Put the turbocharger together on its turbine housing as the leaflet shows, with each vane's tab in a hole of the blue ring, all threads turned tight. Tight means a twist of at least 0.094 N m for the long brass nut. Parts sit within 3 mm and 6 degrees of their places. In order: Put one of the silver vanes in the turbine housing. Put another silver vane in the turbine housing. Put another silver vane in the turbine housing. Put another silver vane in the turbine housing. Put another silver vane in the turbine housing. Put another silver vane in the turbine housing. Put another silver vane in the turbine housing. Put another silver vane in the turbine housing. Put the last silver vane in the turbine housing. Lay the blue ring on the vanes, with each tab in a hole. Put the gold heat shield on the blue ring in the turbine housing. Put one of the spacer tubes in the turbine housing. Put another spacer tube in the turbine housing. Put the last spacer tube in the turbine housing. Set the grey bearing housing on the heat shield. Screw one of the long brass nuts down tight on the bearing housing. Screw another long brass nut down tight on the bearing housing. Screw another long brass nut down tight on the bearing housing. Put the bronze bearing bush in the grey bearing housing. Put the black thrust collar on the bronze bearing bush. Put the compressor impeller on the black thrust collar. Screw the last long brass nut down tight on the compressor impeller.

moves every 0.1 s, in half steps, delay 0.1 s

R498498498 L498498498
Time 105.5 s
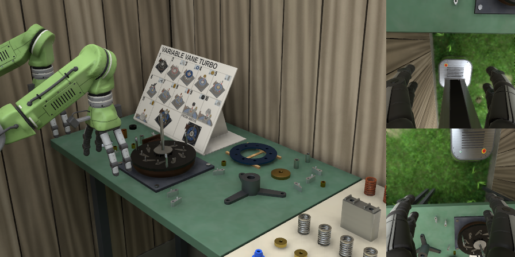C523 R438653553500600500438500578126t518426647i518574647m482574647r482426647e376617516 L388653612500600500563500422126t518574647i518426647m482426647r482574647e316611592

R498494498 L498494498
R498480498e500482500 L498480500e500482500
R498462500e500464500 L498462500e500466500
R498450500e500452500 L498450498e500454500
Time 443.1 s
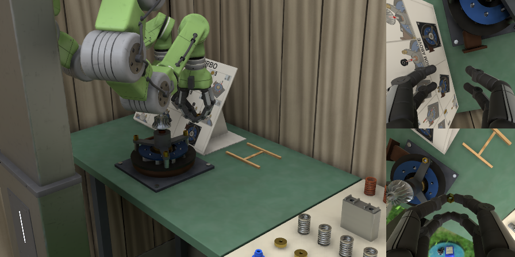C523 R491645607501600500598499481007t518489646i518511646m482505643r482495643e467600535 L470658669500600500409500459053t518534647i518466647m482466646r482534647e414608618

R398466525500460502500
R423486519500468502500
R449504510500480504500
R474508504500490504500
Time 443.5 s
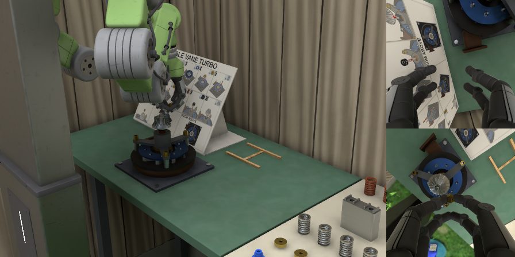C523 R475641611501600500600499503007t518489646i518511646m482505643r482495643e467597537 L470658669500600500409500459053t518534647i518466647m482466646r482534647e414608618

hold
hold
hold
hold
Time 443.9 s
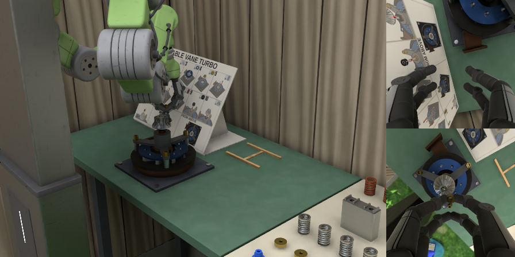C523 R474642612500600500600500505007t518489646i518511646m482505643r482495643e467597537 L470658669500600500409500459053t518534647i518466647m482466646r482534647e414608618

hold
hold
R500500496
hold
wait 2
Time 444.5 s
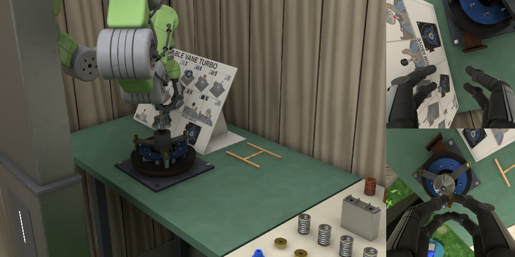C523 R474642611500600500600500505007t518489646i518511646m482505643r482495643e467597537 L470658669500600500409500459053t518534647i518466647m482466646r482534647e414608618

R486504505
R477510510
R477512510
R484512505
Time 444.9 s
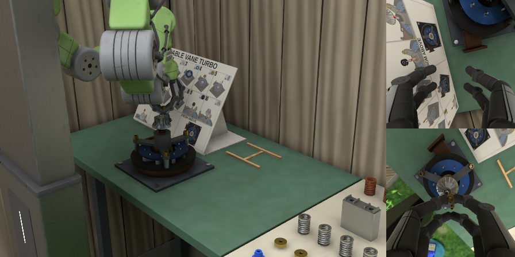C523 R471643613500600500600500505007t518489646i518511646m482505643r482495643e466598538 L470658669500600500409500459053t518534647i518466647m482466646r482534647e414608618

R492512501
R496510498
R498506498
R500504498
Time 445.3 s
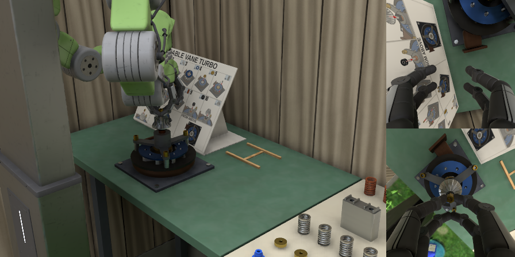C523 R470646614500600500600500505007t518489646i518511646m482505643r482495643e466600538 L470658669500600500409500459053t518534647i518466647m482466646r482534647e414608618

R500504498
hold
hold
hold
